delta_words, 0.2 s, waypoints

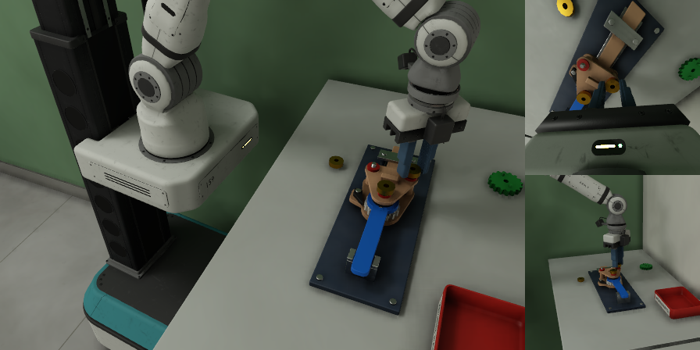R 238 479 578, 0 100 0, 96 0 28, 25. Base. Camera 562, -1 65 76, 100 1 0

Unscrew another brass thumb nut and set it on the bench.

R right 0 ccw 33 close 24 B500500500
